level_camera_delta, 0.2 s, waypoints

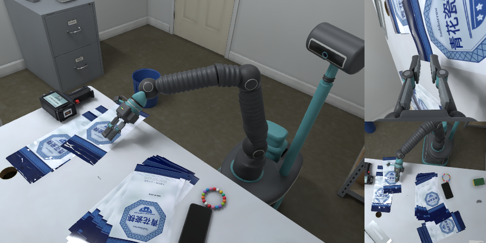R -227 766 778, -62 58 -53, 46 81 37, 17. Camera 1566, 4 66 75, 100 -7 0

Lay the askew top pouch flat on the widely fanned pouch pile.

R513490553492493506508
